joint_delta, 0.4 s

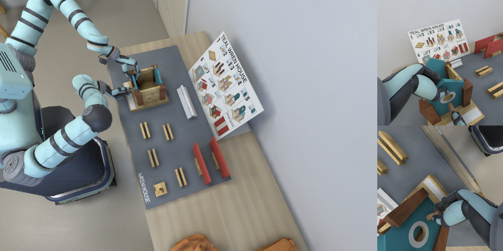R joints 129 21 -101 111 -152 97 95, 506 67 84, 100 4 -6, -6 -1 -100, 3, tips 12 30 104, 21 44 105, 7 48 106. L joints 125 74 -97 120 -119 47 -93, 544 73 162, 1 -54 -84, -100 -1 -1, 4, tips 15 -31 104, 19 -47 105, 4 -48 105. Torso joints 145. Base. Camera 514 -531 1044, 20 33 -92, 94 -33 9

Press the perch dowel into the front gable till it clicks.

R515497489504515487518497t502510496i498496498m497490495 L498498499502497501504496t499483494i498513495m500508496 B500500500
